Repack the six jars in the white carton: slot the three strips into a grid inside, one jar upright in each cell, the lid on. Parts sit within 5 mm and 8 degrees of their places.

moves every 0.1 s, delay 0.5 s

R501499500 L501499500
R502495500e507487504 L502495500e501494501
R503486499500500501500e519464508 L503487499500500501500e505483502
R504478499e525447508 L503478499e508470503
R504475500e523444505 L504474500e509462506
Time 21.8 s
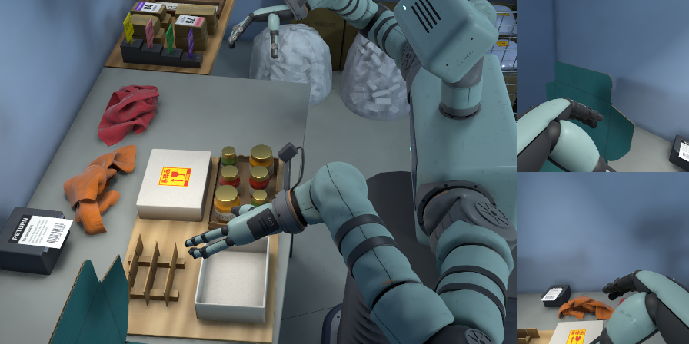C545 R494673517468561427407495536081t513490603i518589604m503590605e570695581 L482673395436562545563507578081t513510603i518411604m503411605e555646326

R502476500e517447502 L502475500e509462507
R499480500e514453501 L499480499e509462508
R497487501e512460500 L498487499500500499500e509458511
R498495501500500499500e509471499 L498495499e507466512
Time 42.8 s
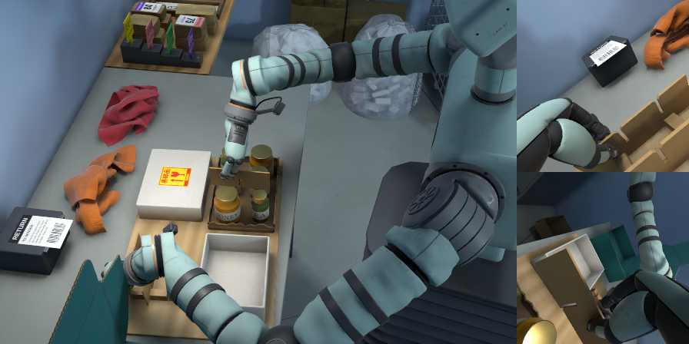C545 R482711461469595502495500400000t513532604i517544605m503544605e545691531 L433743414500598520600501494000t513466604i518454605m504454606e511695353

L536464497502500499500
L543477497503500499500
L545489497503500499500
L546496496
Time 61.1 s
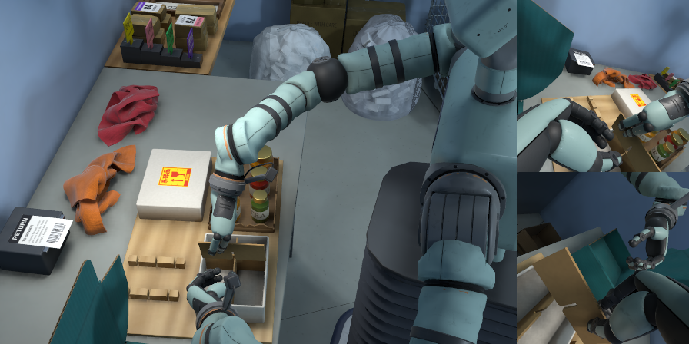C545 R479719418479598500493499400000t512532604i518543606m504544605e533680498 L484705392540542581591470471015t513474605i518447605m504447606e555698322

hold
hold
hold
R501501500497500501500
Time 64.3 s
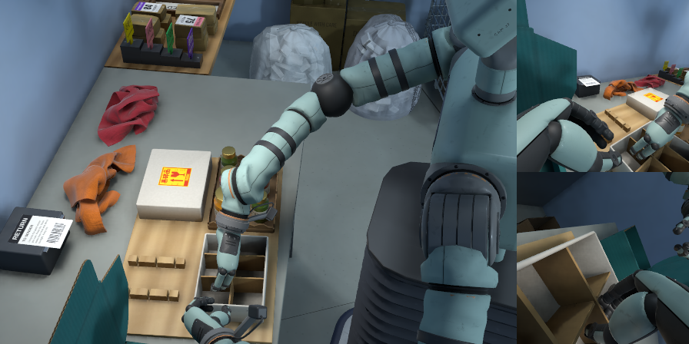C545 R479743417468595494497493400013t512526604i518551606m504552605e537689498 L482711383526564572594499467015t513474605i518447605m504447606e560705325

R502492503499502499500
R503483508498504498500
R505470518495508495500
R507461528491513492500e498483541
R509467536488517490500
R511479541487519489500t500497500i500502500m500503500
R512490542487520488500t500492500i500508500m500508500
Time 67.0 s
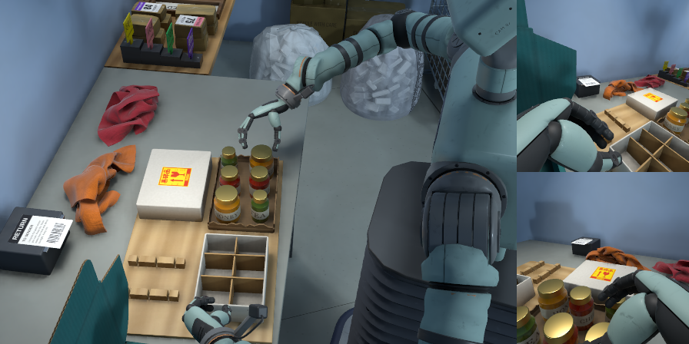C545 R498726499491570430401498511057t513504604i518573606m503574605e588691567 L482711383526564572594499467015t513474605i518447605m504447606e560705325

hold
R502503500
R502508500t500504500i500499500m500497500
R501514500t500506500i500497500m500495500
R501517500
R502512500501500500500t500505500i500497500m500495500
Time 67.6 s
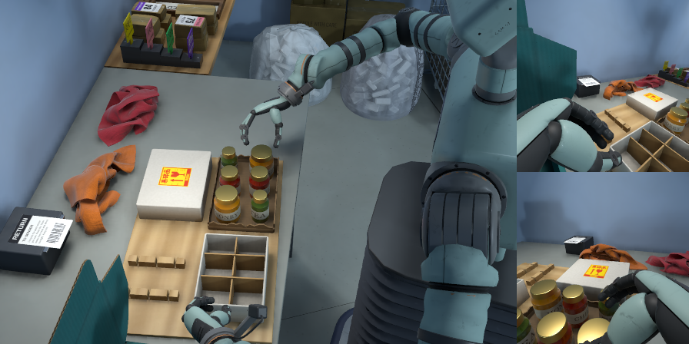C545 R498726501490569428401500514057t513504604i518573606m503574605e589691568 L482711383526564572594499467015t513474605i518447605m504447606e560705325

R502504500t500505500i500496500m500495500
Rt500499500m500499500
Rt500499500i500496500
Ri500500499
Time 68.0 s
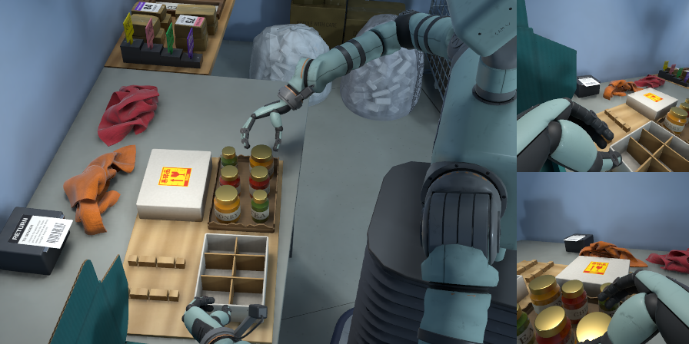C545 R498730501490569428401500514053t513507604i518573606m503572605e590693567 L482711383526564572594499467015t513474605i518447605m504447606e560705325

Rt500507499i500497499m500497499
Rt500514499i499493499m500495499
Rt501518498i499489499m500494499
Rm500494499
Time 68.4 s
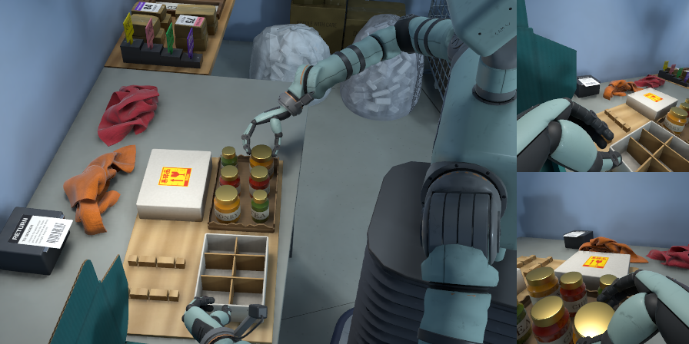C545 R499734501490569429401500514047t513509605i518568606m504569605e590694566 L482711383526564572594499467015t513474605i518447605m504447606e560705325

Rt501517498i500489499m500492499
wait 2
R501494500
R501487500
R501472500
R501459500
R501454495
R500458487
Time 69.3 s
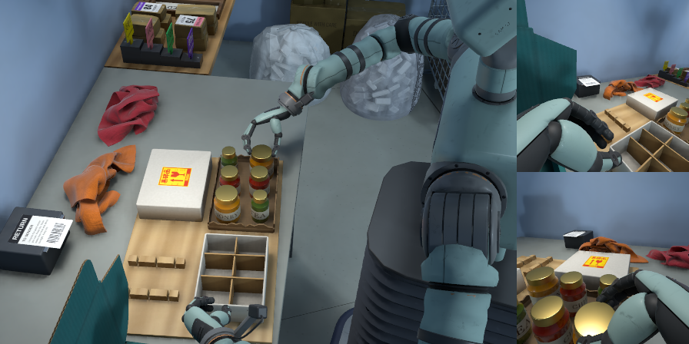C545 R499734501490569429401500514043t513511605i518567605m503568605e590694566 L482711383526564572594499467015t513474605i518447605m504447606e560705325

R498471472499498500500
R497485457499497500500
R496493445500497500500
R495496438500497500500
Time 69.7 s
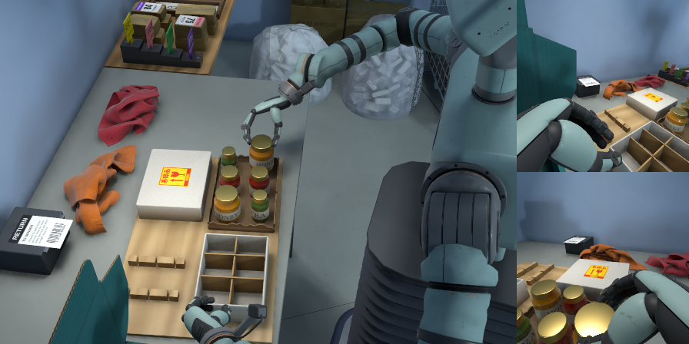C545 R499723501490569429401500514043t513511605i518566605m503567605e589689568 L482711383526564572594499467015t513474605i518447605m504447606e560705325

R495498436500496501500
R495498436500496501500
R495498436499497500500
R496498436499497500500
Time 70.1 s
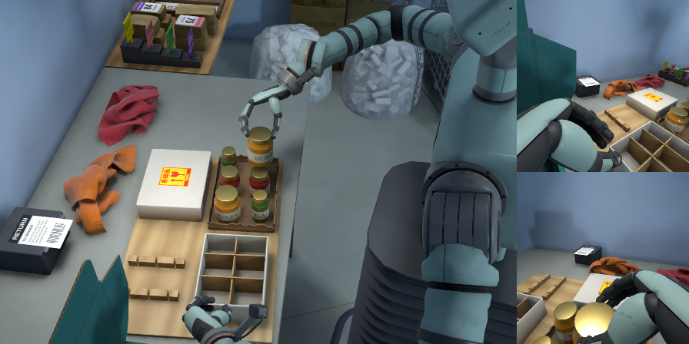C545 R498711489492569428401500512043t512511605i518566605m503567605e581687566 L482711383526564572594499467015t513474605i518447605m504447606e560705325

R496498436500496500500
R495498437500496501500
R495502438499497501500
R496507442500497500500
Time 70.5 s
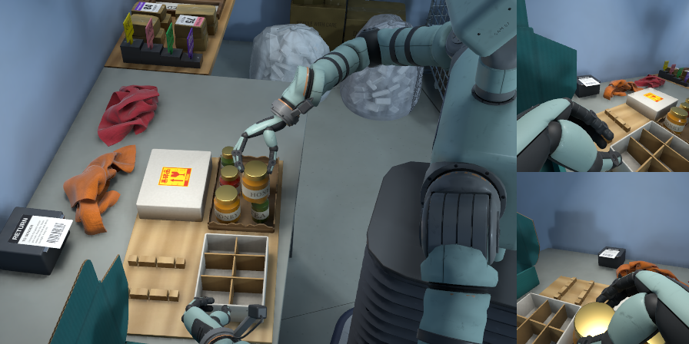C545 R496710461495569428400500507043t512511605i518566605m503567605e563696550 L482711383526564572594499467015t513474605i518447605m504447606e560705325

R498510454500497500500
R499512469
R499508484e498501485
R500503496
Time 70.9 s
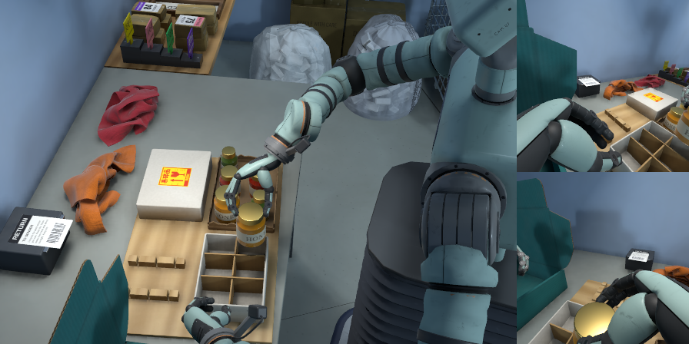C545 R494710432499569428400500501043t512511605i518566605m503567605e549701528 L482711383526564572594499467015t513474605i518447605m504447606e560705325

hold
hold
hold
hold
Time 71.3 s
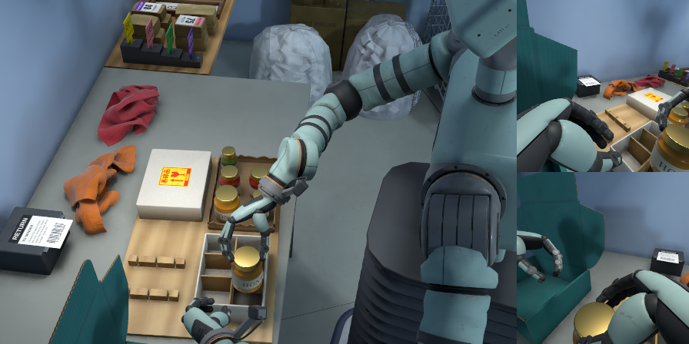C545 R493715410502569428400501497043t512511605i518566605m503567605e545702510 L482711382526564572594499467015t513474605i518447605m504447606e560705325

R501501501
R501505502501499499500
R502512501
R502518501500500500500
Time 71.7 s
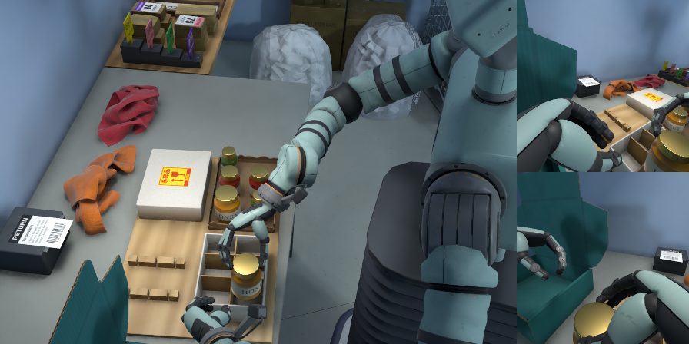C545 R493716409502569428400500497043t512511605i518566605m503567605e545702508 L482711383526564572594499467015t513474605i518447605m504447606e560705325

R502522501
R501522501
R502520501t503518497m500493499
R502517500t502513498i499492499m500495499
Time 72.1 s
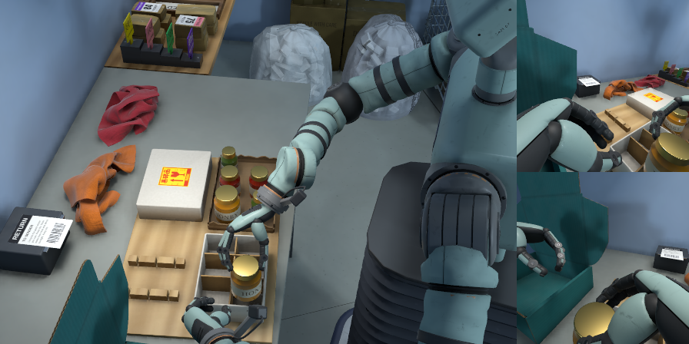C545 R493719409503570428400501497043t512511605i518566605m503567605e545703508 L482711383526564572594499467015t513474605i518447605m504447606e560705325

R501511500t501505500i500497500m500498500
R501503501t499499500i500501500m500501500
Rt499499500m500502500
Rt499499500i500502500m500502500
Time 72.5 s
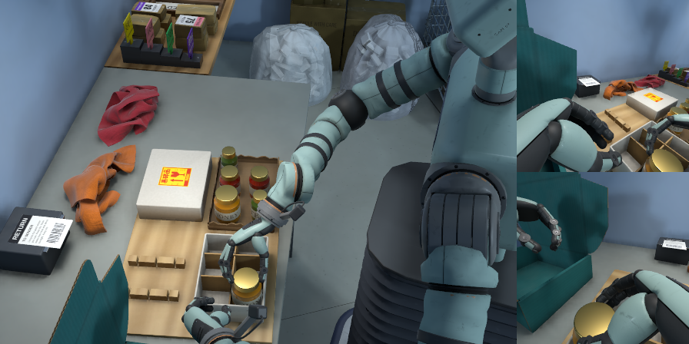C545 R493729409503570428400501497043t512511605i518566605m503567605e548707508 L482711383526564572594499467015t513474605i518447605m504447606e560705325

R501499501t500498500i500503500m500503500
Rt500497500i500504500m500503500
Ri500503500
hold
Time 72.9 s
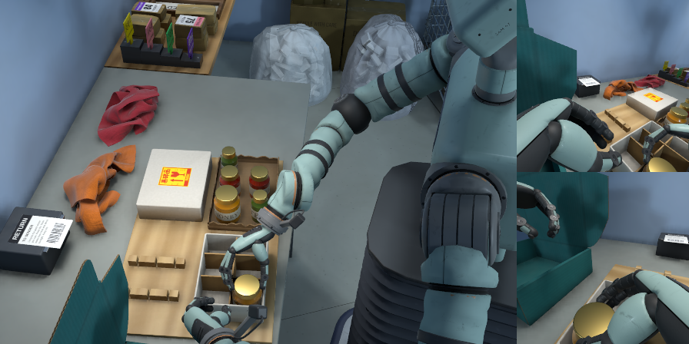C545 R493734409503570428400501497046t513509605i518567605m503568605e550709507 L482711383526564572594499467015t513474605i518447605m504447606e560705325

R501497501t500500499
R501489504t500501500
R500480511500502500500e495493510
R497481526499505501500e500495521
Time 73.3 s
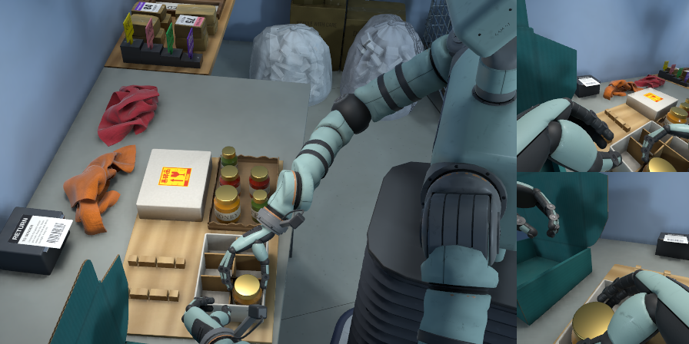C545 R493734409503570428400501497052t513507605i518571605m503571605e550709507 L482711383526564572594499467015t513474605i518447605m504447606e560705325

R494486542498507501500t500498500i500503500m500502500
R492492554498509500500
R491497561499510500500i500502500
R490499563499510501500
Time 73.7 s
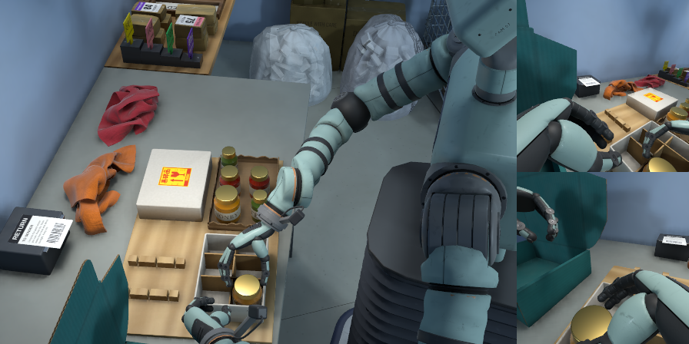C545 R493731410503570428400501497053t513506604i518571605m503572605e550709508 L482711383526564572594499467015t513474605i518447605m504447606e560705325

R490499563498511501500e521497537
R491499561498511501500
R492499556499509501500
R494499542499507500500
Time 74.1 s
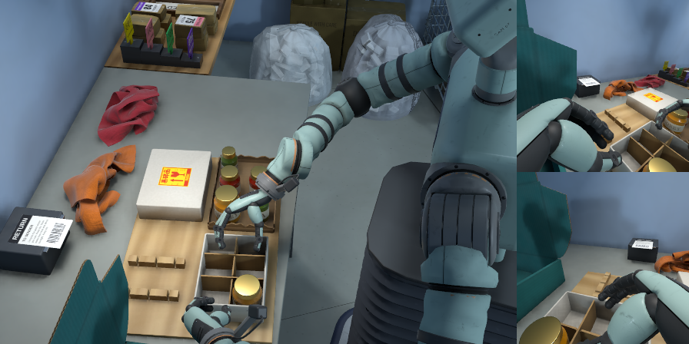C545 R488726430494568427400501510056t513505605i518574606m503573605e552708521 L482711383526564572594499467015t513474605i518447605m504447606e560705325

R496499527500505500500
R498499514
R500498504500501501500
hold
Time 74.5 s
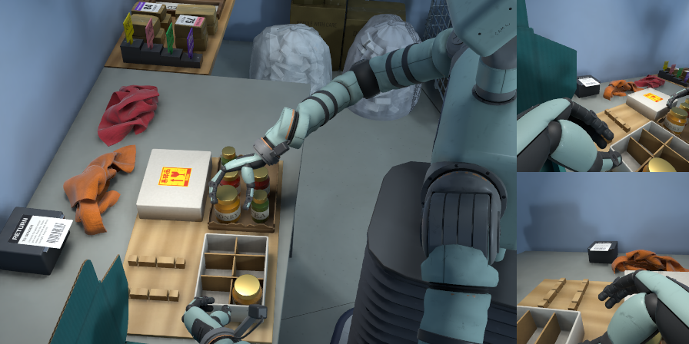C545 R482726458481566427403500525056t513505605i518574606m503574605e561707538 L482711383526564572594499467015t513474605i518447605m504447606e560705325

hold
hold
R501503501
R501509501500500499500t500502500i500498500m500497500
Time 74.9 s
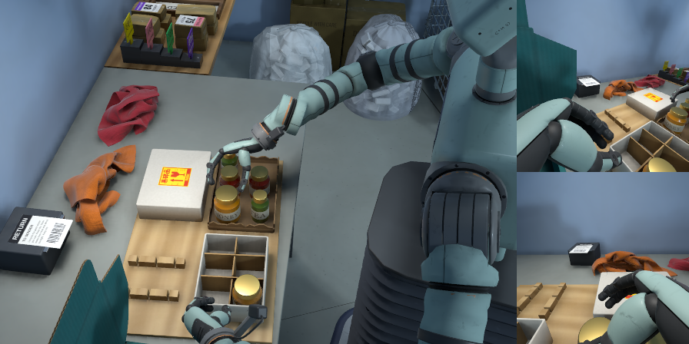C545 R480726468477566428405500531056t513505605i518574606m503574605e566706544 L482711383526564572594499467015t513474605i518447605m504447606e560705325

R501514500t500505500i500496500m500495500
R501517500i500496500
R502512501t500504500i500496500m500495500
R502504501t500504500i500495500m500495500
Rt500499500i500495500m500498500
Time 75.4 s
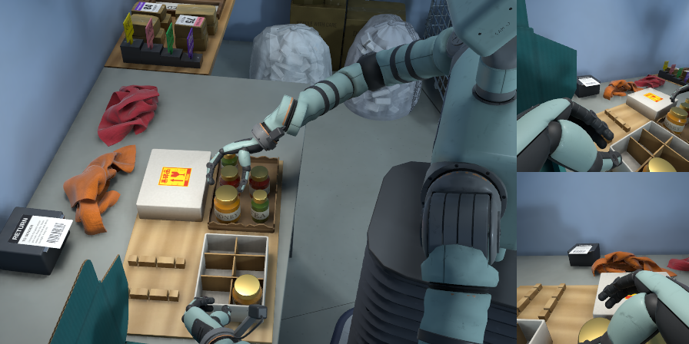C545 R480727468476566428405499531056t513505605i518574606m503574605e566707544 L482711383526564572594499467015t513474605i518447605m504447606e560705325

Ri500495500m501500500
Rt500504500i500498500m500498500
Rt500511499i500496499m500496499
Rt501518498i499492499m500494499
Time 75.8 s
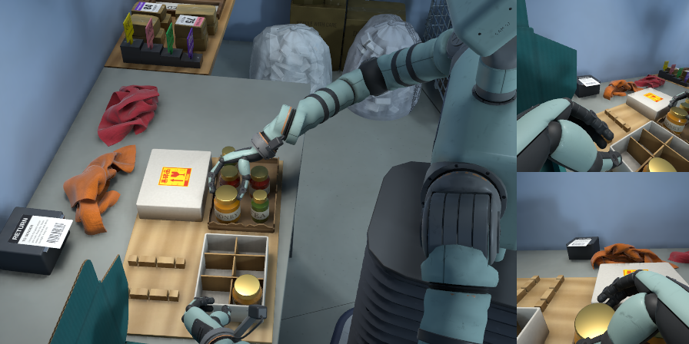C545 R480734468477566428405500531048t513509605i518570605m503569605e568709542 L482711383526564572594499467015t513474605i518447605m504447606e560705325

Rt501518498i499491499
R501498500t501518497i499489498m500492498
R501494500
R501487499e495493503
R500472493e489490501
R500459483500501500500e482490494
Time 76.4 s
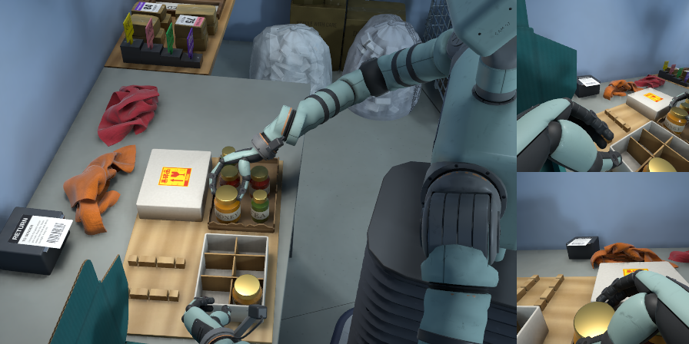C545 R480734468477566428405500531044t513510605i518567605m503568605e568710542 L482711383526564572594499467015t513474605i518447605m504447606e560705325

R499458466500503500500e475495479
R497464451500505501500e470500462
R497477441500505501500e471504450
R497489436499505500500e475506442
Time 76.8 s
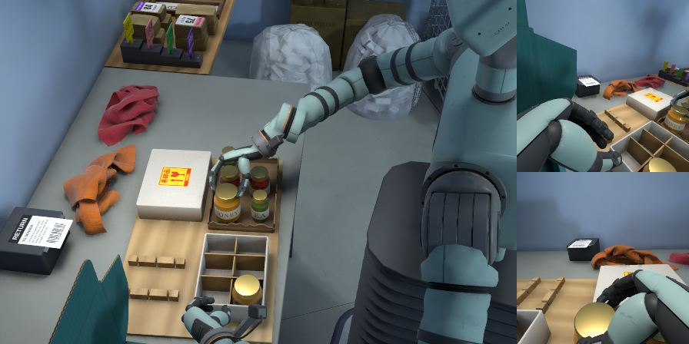C545 R480730467477566429405501531044t512510604i517566605m503567605e567708543 L482711383526564572594499467015t513474605i518447605m504447606e560705325

R497496436499506500500e480504439
R497499438500506500500e485500439
R498502444500505501500e486491448
R499505452500504501500e484481462
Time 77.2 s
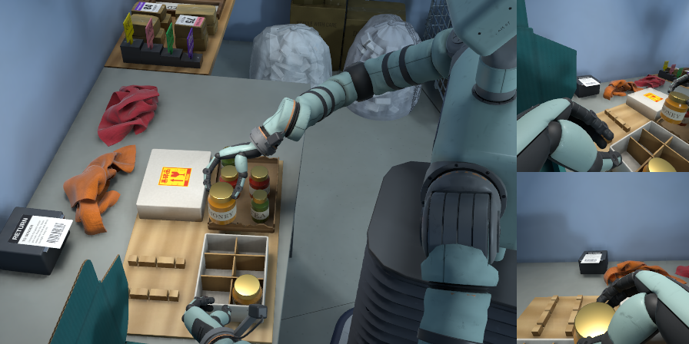C545 R479714450473566430407500536044t512510604i517566605m503567605e557706533 L482711383526564572594499467015t513474605i518447605m504447606e560705325

R500505470e487482477
R500503487500501500500e493489489
R501500497e497495496
R502499500e499498498
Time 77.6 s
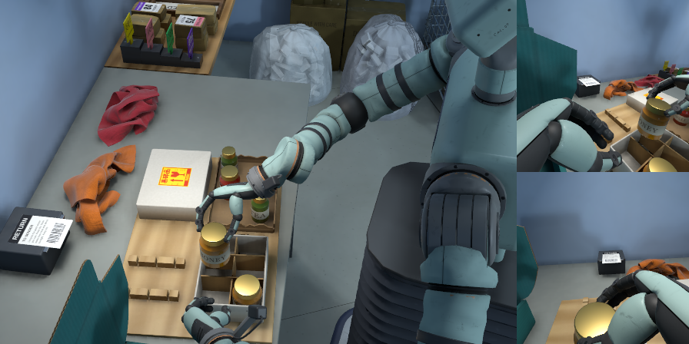C545 R477714421467566432410501544044t512510604i517566605m503567605e548708506 L482711383526564572594499467015t513474605i518447605m504447606e560705325

Re499499499
hold
R501498501
R501501502499500500500e498497501
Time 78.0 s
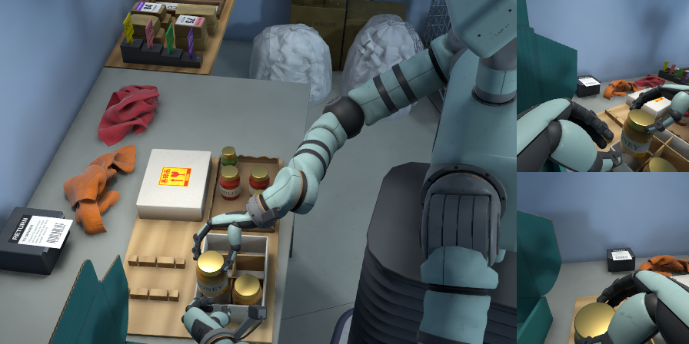C545 R477716409465566434412500547044t512510604i517566605m503567605e544701495 L482711382526564572594499467015t513474605i518447605m504447606e560705325

R500505502499501499500e497495502
R501512502e496494502
R502518501e496494503
R501521501e496493502
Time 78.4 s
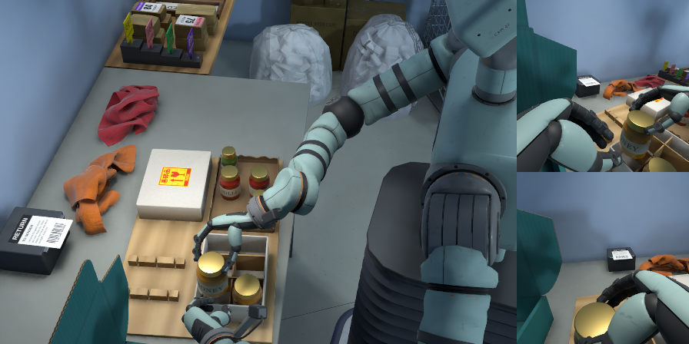C545 R477716409465566433412500547044t512510604i517566605m503567605e543701495 L482711383526564572594499467015t513474605i518447605m504447606e560705325

R501522501e496493501
R502520501e496493500
R502517501t502514498i500492499m500495499e496493499
R501510501t500505500i500497500m500498500e496493498
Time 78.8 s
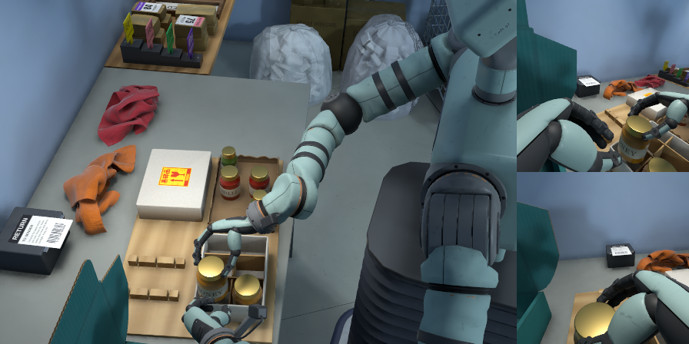C545 R477721410465566433412502548044t512510604i517566605m503567605e543700496 L482711383526564572594499467015t513474605i518447605m504447606e560705325

R501503501t500499500i500501500m500501500e497494499
Rt500499500i500501500m500501500e498496499
Rt500499500i500502500m500502500
Rt500498500i500502500m500503500
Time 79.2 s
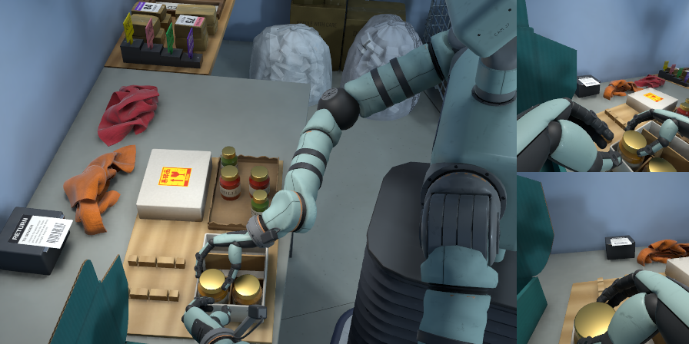C545 R477732410465566433412502548044t512510604i517566605m503567605e541697496 L482711383526564572594499467015t513474605i518447605m504447606e560705325

Rt500497500i500503500
hold
Rt500499500i500502500
R502497501t500501500m501501500
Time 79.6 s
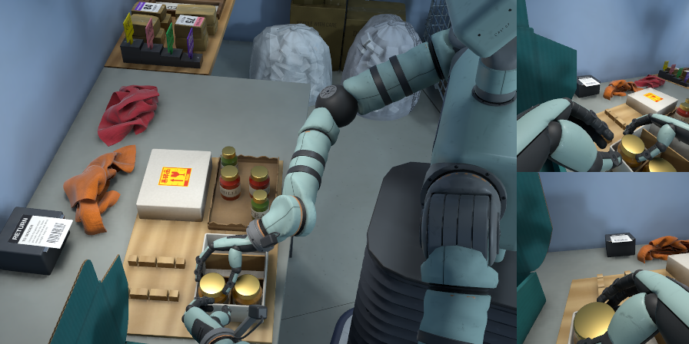C545 R477734410465566433412502548047t512508604i517568605m503568605e540695496 L482711383526564572594499467015t513474605i518447605m504447606e560705325

R503488504i500501500
R505480511500499500500e500500514
R508481526500497500500e504505530
R513487541500495500500t500503500i500498500m500498500e507503546
R517493553501495501500t500504500i500497500e513503557
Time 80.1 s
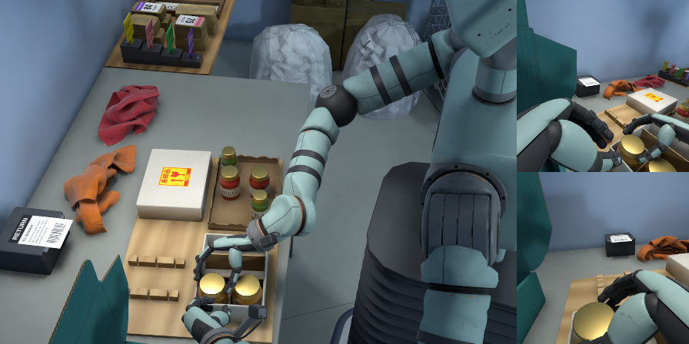C545 R477734410465566433412502548053t512506604i517571605m503571605e540695496 L482711383526564572594499467015t513474605i518447605m504447606e560705325

R519496560501494500500t500502500i500498500e522506561
R519498562501493500500t500505500i500497500m500498500e526499563
R520499563501493500500t501500500i501500500m500499500e527487562
R520499563501493500500t500499500e530480559
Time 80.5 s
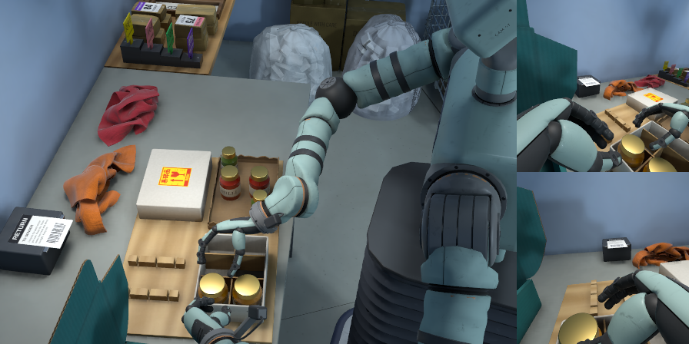C545 R479727418467566432411502545052t512507604i518571605m504572605e540695504 L482711382526564572594499467015t513474605i518447605m504447606e560705325

R520499563501493500500t500498500i500501500e534475555
R520499562501494500500t500499500e537471549
R519499559501494499500
R516499547501494499500
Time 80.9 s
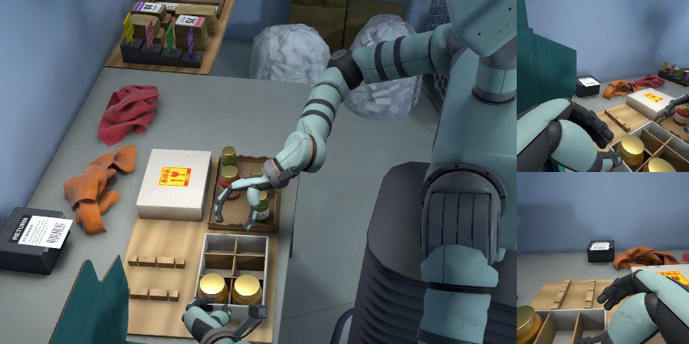C545 R486726444473567431407500537046t513511605i517568605m504569605e548696531 L482711383526564572594499467015t513474605i518447605m504447606e560705325

R511499534500496500500
R506499520500498500500
R503499508
hold
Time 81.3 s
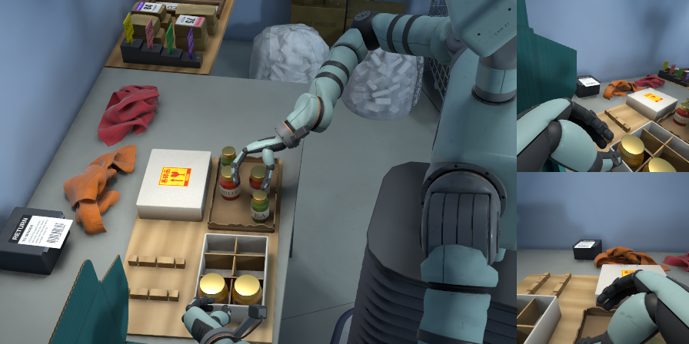C545 R494726472479568430404500528047t513509605i518569605m504569605e562686556 L482711383526564572594499467015t513474605i518447605m504447606e560705325

hold
hold
R501503500
R501508500500500499500t500503500i500497500m500497500
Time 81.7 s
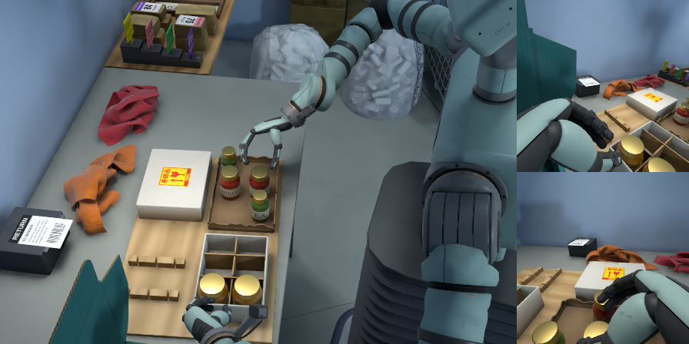C545 R498726484483568429403500523047t513509605i518569605m504569605e573678566 L482711383526564572594499467015t513474605i518447605m504447606e560705325

R501514500t500505500i500495500m500495500
R501517501i500495500m500495500
R501511500t500505500i500495500m500495500
R501504500t500504500i500495500m500495500
Rt500501500i500495500m500498500
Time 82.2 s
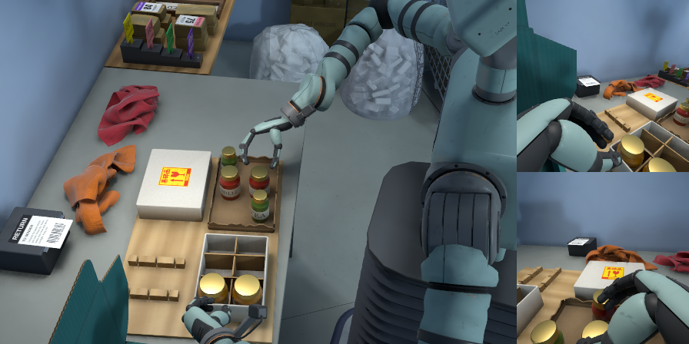C545 R498727484483569429403500523047t513509605i518569605m504569605e573678566 L482711383526564572594499467015t513474605i518447605m504447606e560705325

Ri501500500m500499500
Rt500506499i500497499m500498499
Rt500513498i500494499m500496499
Rt501516497i499491498m500495498
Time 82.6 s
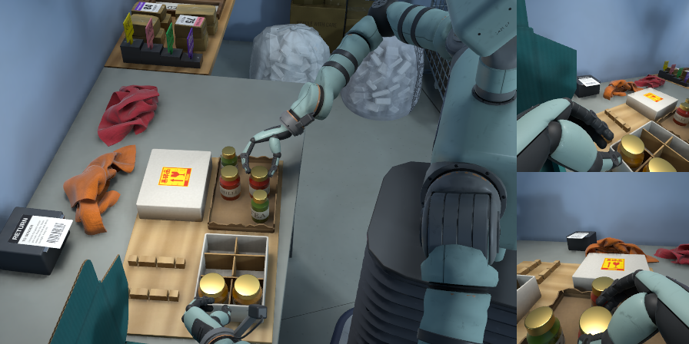C545 R498733484484569429403501523038t513514605i518564605m504564605e573683564 L482711383526564572594499467015t513474605i518447605m504447606e560705325

hold
R501498501t501515497i499491498m500493498
R501494501
R501487500e497489502
R501473499m500494499e495478504
R500460497e493471504
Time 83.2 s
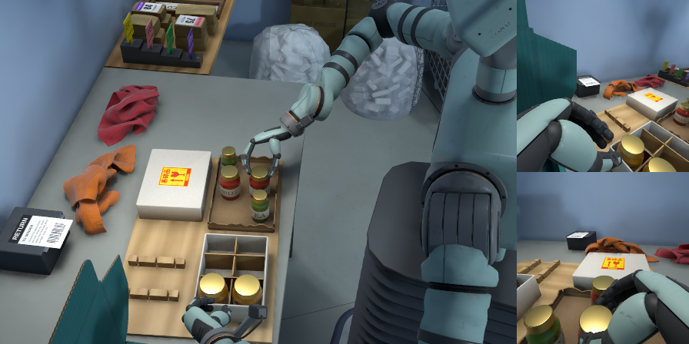C545 R498734484484569429403501523034t513516604i518561605m504563605e573683564 L482711383526564572594499467015t513474605i518447605m504447606e560705325

R496455486e484471498
R490458472500499500500e473477490
R485471457500498500500e462490478
R481485446500497501500e455502467
